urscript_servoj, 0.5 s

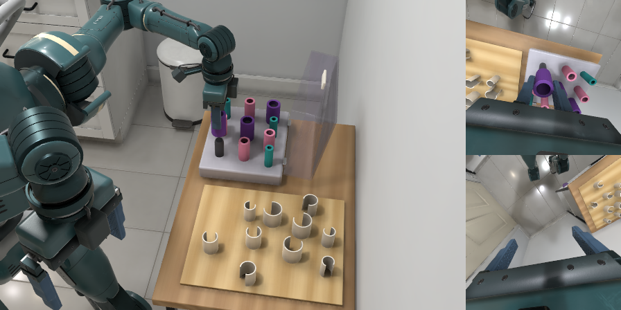R joints 141 26 -109 89 -45 97 -122, 404 -103 442, 0 0 -100, 0 100 0, 110. L joints 108 117 -104 128 85 -97 34, 230 473 161, -1 0 -100, -38 92 1, 35. Torso joints 403. Base. Camera 765 -342 1040, -36 59 -72, 86 52 0
servoj([2.4671, 0.4491, -1.9098, 1.5502, -0.7861, 1.6969, -2.1288]) # right
rq_move(0) # right
servoj([1.8894, 2.0367, -1.8167, 2.2340, 1.4829, -1.6976, 0.6008]) # left
rq_move(174) # left
set_torso([0.403])
set_base([0.000, 0.000, 0.0000])

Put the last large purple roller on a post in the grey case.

servoj([1.8519, 2.0343, -1.9228, 2.2202, 1.4112, -1.5753, 0.5994]) # left
rq_move(197) # left
set_base([0.000, 0.000, 0.0003])
